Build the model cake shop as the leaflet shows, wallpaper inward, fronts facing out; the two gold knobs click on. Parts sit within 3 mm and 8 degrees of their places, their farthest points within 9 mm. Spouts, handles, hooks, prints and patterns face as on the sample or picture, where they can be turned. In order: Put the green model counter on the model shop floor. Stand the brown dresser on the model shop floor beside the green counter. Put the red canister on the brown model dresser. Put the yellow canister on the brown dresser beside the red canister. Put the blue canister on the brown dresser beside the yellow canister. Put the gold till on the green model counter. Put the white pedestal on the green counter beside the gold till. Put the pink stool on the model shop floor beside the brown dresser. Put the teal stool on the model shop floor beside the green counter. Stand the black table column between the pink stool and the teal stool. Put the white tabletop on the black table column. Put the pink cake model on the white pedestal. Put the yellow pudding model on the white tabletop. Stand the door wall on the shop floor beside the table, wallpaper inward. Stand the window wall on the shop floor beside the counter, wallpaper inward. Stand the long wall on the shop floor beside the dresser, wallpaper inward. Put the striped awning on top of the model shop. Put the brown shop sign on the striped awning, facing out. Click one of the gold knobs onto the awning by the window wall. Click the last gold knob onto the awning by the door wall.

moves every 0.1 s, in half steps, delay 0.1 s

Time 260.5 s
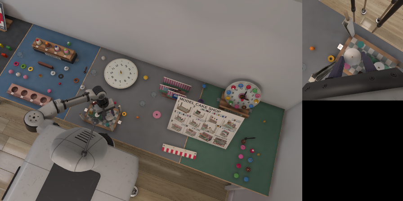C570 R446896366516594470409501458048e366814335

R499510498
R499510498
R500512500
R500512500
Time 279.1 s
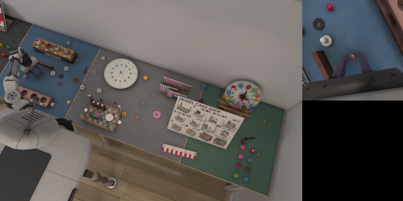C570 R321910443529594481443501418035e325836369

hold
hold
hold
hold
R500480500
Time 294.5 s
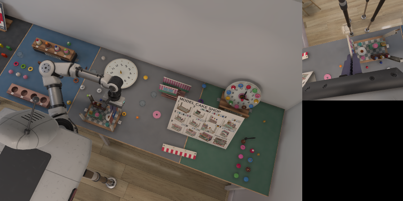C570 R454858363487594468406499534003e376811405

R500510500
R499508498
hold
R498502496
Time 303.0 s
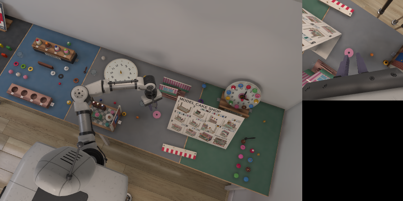C570 R514872372514595471411499455021e418817372

hold
hold
hold
R506500513500494500500 B500499500
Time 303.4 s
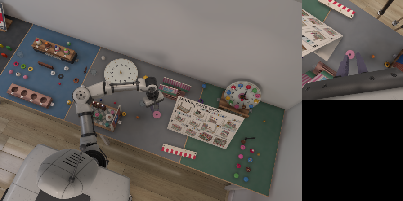C570 R516872371514595471411499455021e420817369

R512502525503486501500
R519504540503480501500
R521504550503476501500
R526504561503470501500
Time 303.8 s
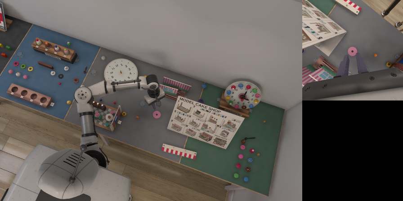C570 R519872377516595473416499446021e422817370

R530504565504466503500e530488503
R533506566504466503500
R534506568505466502500
R532508569505464502500
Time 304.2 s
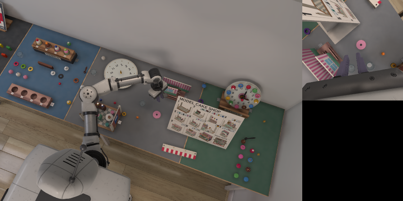C570 R525873391520596479431499428021e429816371

R531508567504464503500
R533510566504466503500e546502503
R533512566503466501500e547500502
R529514562503468501500
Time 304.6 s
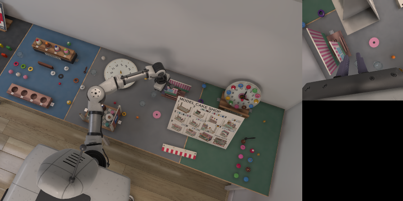C570 R532875405523596487452499413021e438817372

R523514553503474501500
R518516538503480501500
R512518525503486501500
R506512513
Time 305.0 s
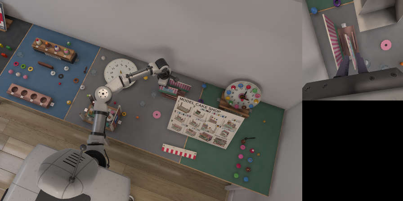C570 R537879415524597492468500405021e446819372

R503504505
hold
hold
R503516496500498500500
R505530496500496500500
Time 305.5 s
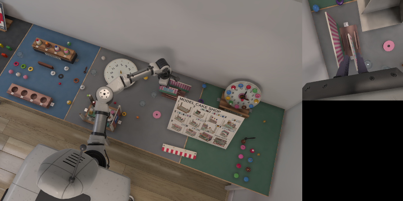C570 R537880416524597492469500405021e448820372

R506538495
R507534497e507510501
R507526497
R505518497
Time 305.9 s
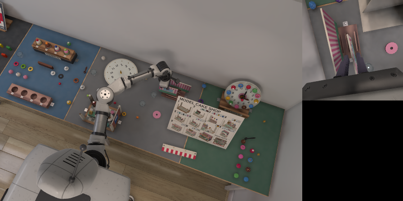C570 R538886415524597493471500404021e449823372

R502510499
hold
hold
R500500500500500500479
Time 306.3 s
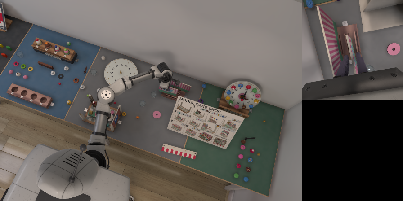C570 R539889415524597493471500404021e449823372

hold
hold
hold
hold
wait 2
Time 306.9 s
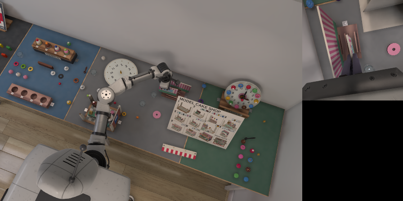C570 R539889415524597493471500404003e449824372

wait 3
R500478500
R500456500
R495436498500506500500
R487428495500514500500
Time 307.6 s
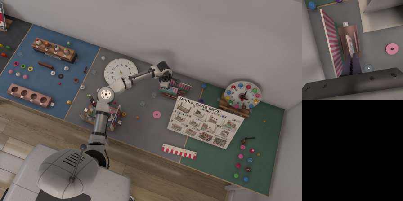C570 R539885415524597493471500404003e449822372

R477436493500524500500e485466496
R467452491500534500500
R462466489500538500500
R464472488500540500500
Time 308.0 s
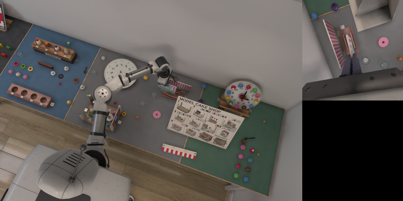C570 R534872414522597490456501410003e446816372

R464478488498540501500
R464480488498540501500
R462484489501538502500
R462484489501538502500e481490498
